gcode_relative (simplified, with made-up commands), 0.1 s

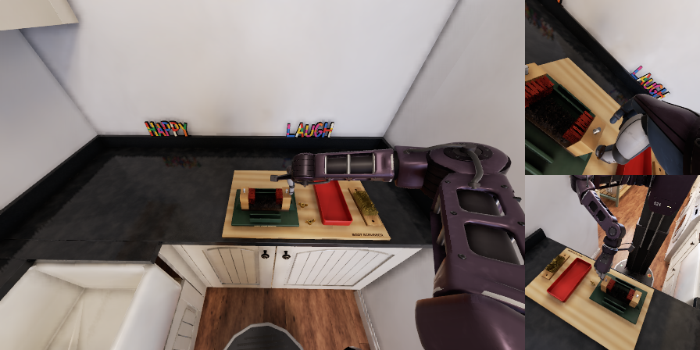R 546 -138 156, -1 -1 -100, 100 -10 -1, 26, tips 13 13 104, 13 65 105, 5 37 62, -8 34 55, -18 33 49. Camera 134 -8 625, 71 -5 -70, -7 -100 0

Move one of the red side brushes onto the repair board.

G91 G1 X1.2 Y1.9 Z-1.2 A0.0 B0.0 C0.0 S25.8
